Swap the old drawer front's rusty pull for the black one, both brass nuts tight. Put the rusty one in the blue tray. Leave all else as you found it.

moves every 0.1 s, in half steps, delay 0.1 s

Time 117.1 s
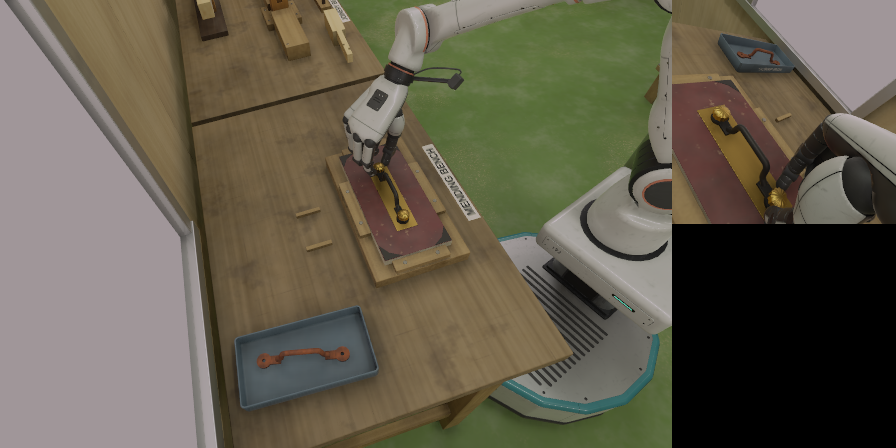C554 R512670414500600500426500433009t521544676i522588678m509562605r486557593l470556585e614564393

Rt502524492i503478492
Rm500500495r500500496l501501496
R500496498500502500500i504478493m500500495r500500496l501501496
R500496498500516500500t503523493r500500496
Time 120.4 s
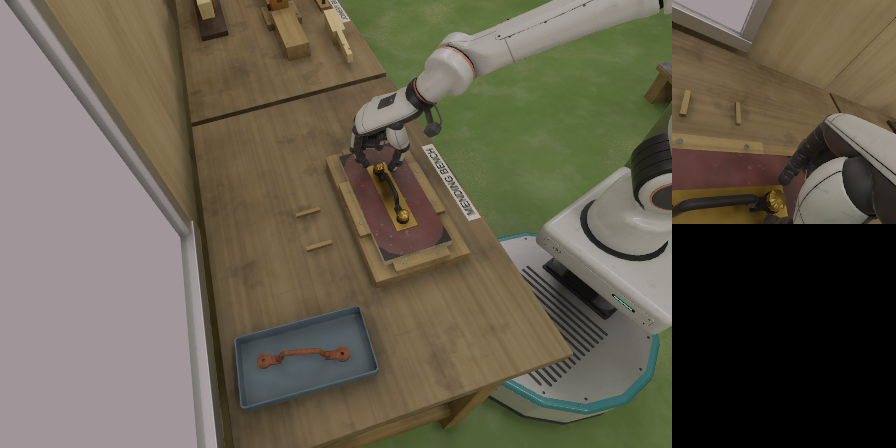C554 R512670414500600500404500530025t520534677i521599678m509562599r486559587l469556580e632559380

Rm500500503r500500503
Rm500500503r500500503l501500502
Rr500500503
Rm500500502
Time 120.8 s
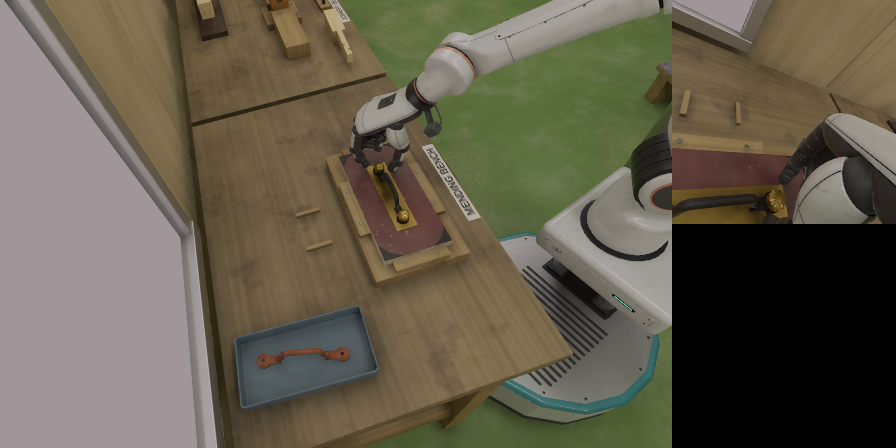C554 R512670414500600500404500530025t521534677i522599678m509562603r486558591l470556584e632559380

R500490500t501494500i500506500m500499502r500499502
R500476500t501488500i500512500
R502458500500498500500t500484500i500516500
R502442500500492500500t500484500i500515500
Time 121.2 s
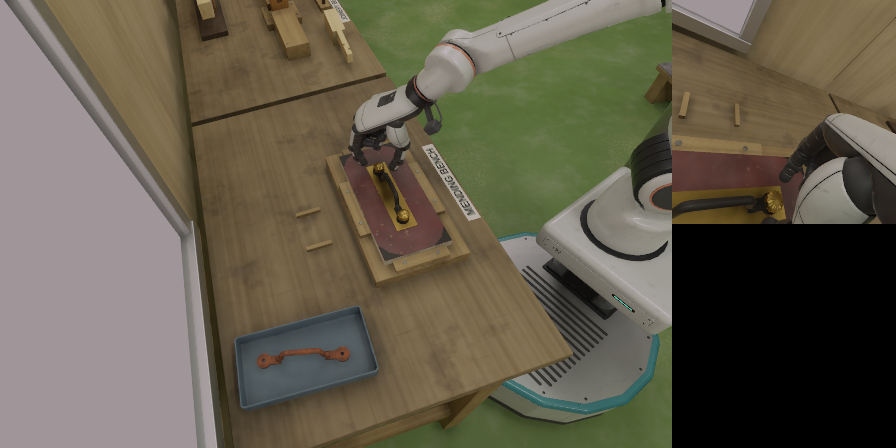C554 R512666414500600500404500529038t522526677i522608678m509562605r486557593l470556585e634558379

R500438500500482500500
R500440498500472500500
R500444500498468500500
R500448500498468500500
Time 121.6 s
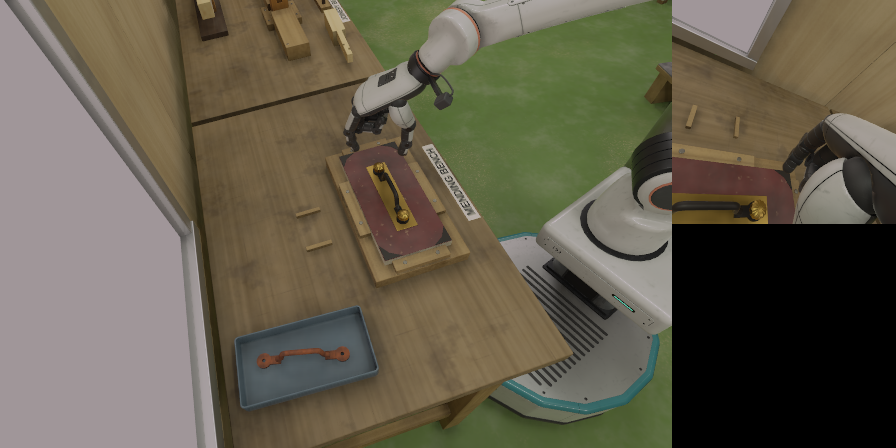C554 R512653414499600501401499514057t522513677i522620678m509562605r486557593l470556585e637558378

R500450500498466500500
R500450500498466500500
R500450500498468500500
R500452500498470498500
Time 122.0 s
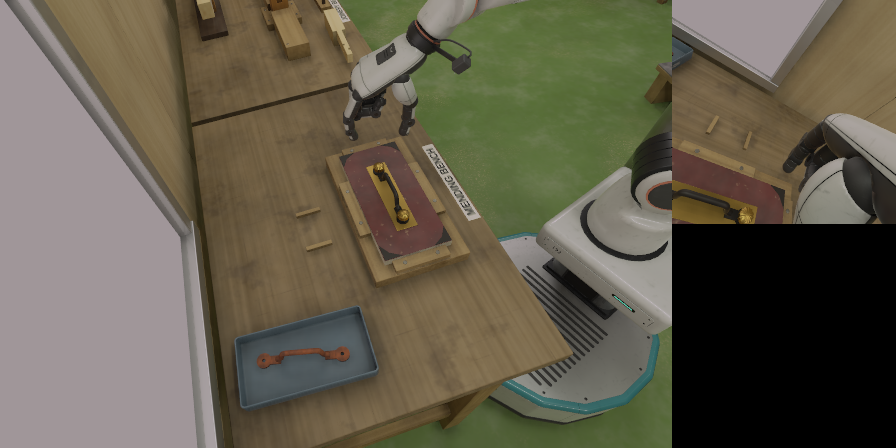C554 R511642414499600501401499488057t522513677i522620678m509562605r486557593l470556585e635558379

R502456500498476498500
R502462500498482500500
R500474500498488500500
hold
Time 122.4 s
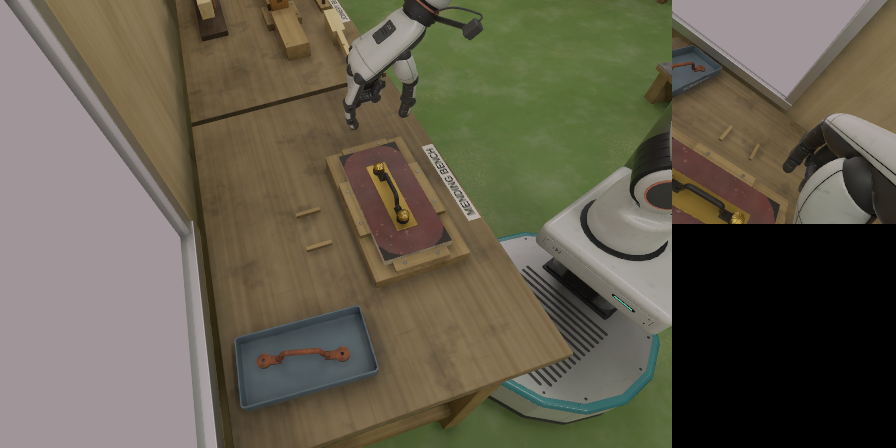C554 R512633414499600501404499471057t522513677i522620678m509562605r486557593l470556585e633558381

hold
hold
hold
hold
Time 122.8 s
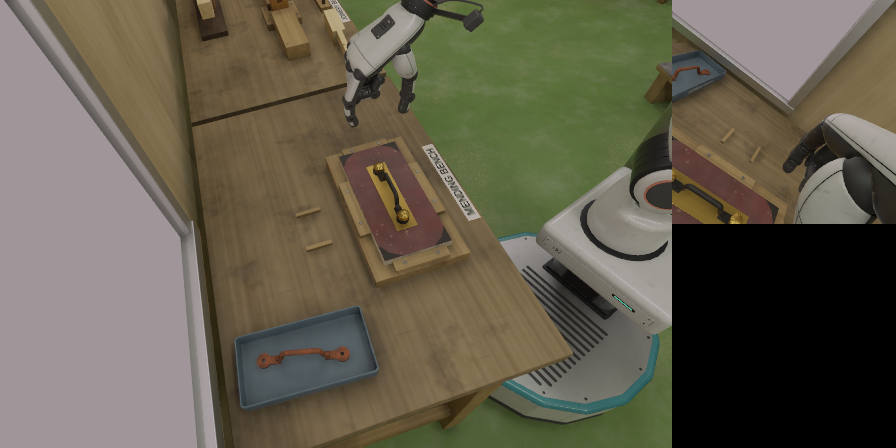C554 R511632414499600500404499470057t522513677i522620678m509562605r486557593l470556585e633558381

hold
hold
hold
hold
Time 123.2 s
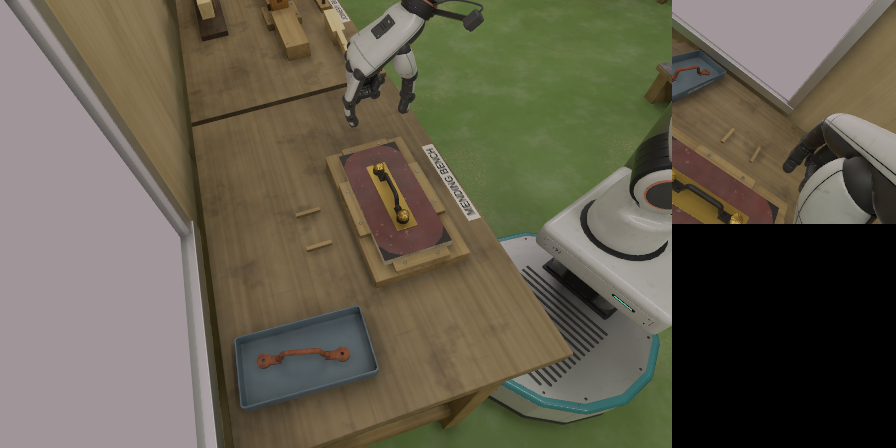C554 R511632414499600500404499471057t522513677i522620678m509562605r486557593l470556585e633558381

hold
hold
hold
hold
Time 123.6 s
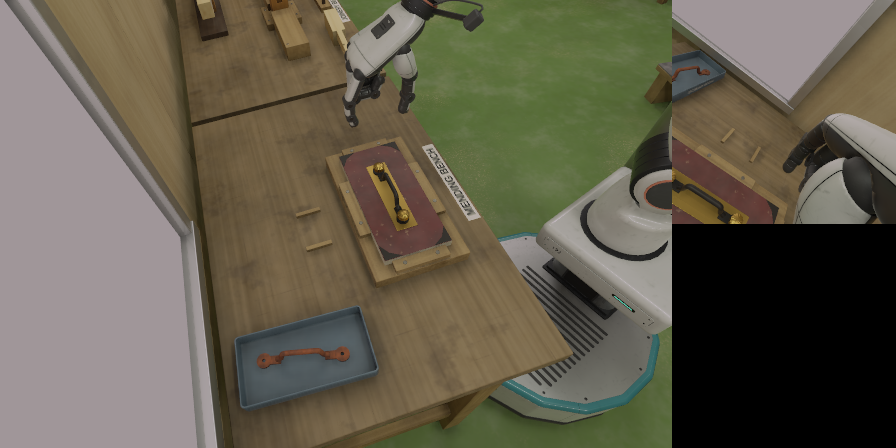C554 R511632414499600500404499471057t522513677i522620678m509562605r486557593l470556585e633558381

done
